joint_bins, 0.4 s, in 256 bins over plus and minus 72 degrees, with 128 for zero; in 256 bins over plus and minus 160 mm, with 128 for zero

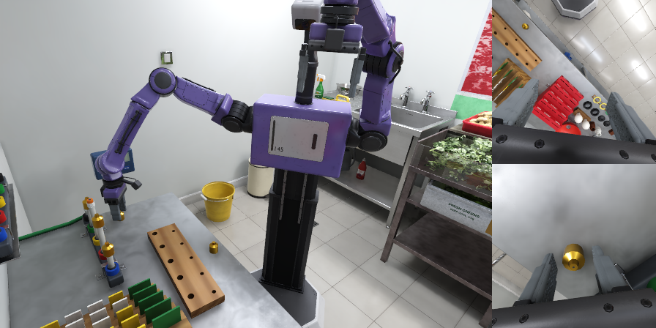R joints 149 54 -30 91 -25 -44 55, 362 -606 30, 0 0 -100, 94 33 0, 50. L joints 159 -5 30 45 57 -151 90, 460 73 581, 0 0 -100, 0 100 0, 94. Torso joints 812. Base. Camera 1106 76 704, -87 -23 -44, -28 96 4

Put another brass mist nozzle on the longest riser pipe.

127 129 129 127 128 128 128 136 127 128 128 127 129 127 129 255 128 128 128 128
